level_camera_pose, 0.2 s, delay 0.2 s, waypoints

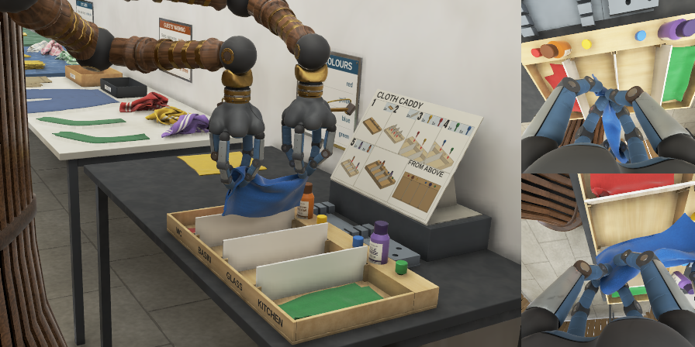R -41 475 1538, 0 100 -1, 91 0 -41, 0, tips 0 -3 174, 27 0 179, 0 16 179, -25 0 179. L 126 472 1624, 0 100 0, 91 0 -42, 0, tips 0 6 176, 28 0 179, 0 -11 177, -20 0 179. Base. Camera 1521, 1 29 96, 100 -3 0
R490619635500600499591500459000t500500500i500500500m500500500r500500500 L532618656500600500591500458000t500500500i500500500m500500500r500500500 B500500500

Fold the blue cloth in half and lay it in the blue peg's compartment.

R488623637502600496589497455000t500505496m500489494 L530622659502600496589496455000t500491495m500514491
